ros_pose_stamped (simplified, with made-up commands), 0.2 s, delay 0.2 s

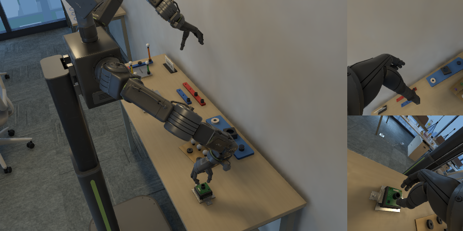R 293 -404 81, 0 -1 -100, -90 43 0, 29, tips 12 17 105, 20 58 105, 5 59 106, -9 35 49, -18 33 45. L 474 -16 482, 0 0 -100, -100 0 0, 81, tips 13 10 103, 18 -89 104, 3 -90 105, -11 -90 102, -24 -88 86. Base. Camera -116 -1227 1079, 29 76 -58, 90 -42 -9
right_pose: {position: {x: 0.2929, y: -0.4039, z: 0.0807}, orientation: {x: 0.534, y: -0.845, z: 0.002, w: 0.004}}
right_gripper: {position: 0.0289}
right_thumb: {thumb_x: 0.0120, thumb_y: 0.0170, thumb_z: 0.1050}
right_index: {index_x: 0.0203, index_y: 0.0583, index_z: 0.1053}
right_middle: {middle_x: 0.0049, middle_y: 0.0588, middle_z: 0.1056}
right_ring: {ring_x: -0.0088, ring_y: 0.0350, ring_z: 0.0487}
right_little: {little_x: -0.0180, little_y: 0.0332, little_z: 0.0453}
left_pose: {position: {x: 0.4743, y: -0.0159, z: 0.4818}, orientation: {x: 0.707, y: -0.707, z: -0.002, w: 0.000}}
left_gripper: {position: 0.0806}
left_thumb: {thumb_x: 0.0127, thumb_y: 0.0103, thumb_z: 0.1033}
left_index: {index_x: 0.0177, index_y: -0.0890, index_z: 0.1043}
left_middle: {middle_x: 0.0033, middle_y: -0.0895, middle_z: 0.1053}
left_ring: {ring_x: -0.0105, ring_y: -0.0901, ring_z: 0.1021}
left_little: {little_x: -0.0236, little_y: -0.0879, little_z: 0.0857}
base: {forward: 0.0000, left: 0.0000, turn_left: 0.000}

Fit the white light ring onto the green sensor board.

right_pose: {position: {x: 0.3060, y: -0.3857, z: 0.1503}, orientation: {x: 0.394, y: -0.919, z: 0.002, w: 0.004}}
right_gripper: {position: 0.0561}
right_thumb: {thumb_x: 0.0129, thumb_y: 0.0047, thumb_z: 0.1049}
right_index: {index_x: 0.0203, index_y: 0.0733, index_z: 0.1053}
right_middle: {middle_x: 0.0049, middle_y: 0.0738, middle_z: 0.1056}
right_ring: {ring_x: -0.0087, ring_y: 0.0341, ring_z: 0.0538}
right_little: {little_x: -0.0177, little_y: 0.0333, little_z: 0.0498}
left_pose: {position: {x: 0.4739, y: -0.0159, z: 0.4819}, orientation: {x: 0.707, y: -0.707, z: -0.001, w: 0.000}}
base: {forward: 0.0000, left: 0.0001, turn_left: 0.000}
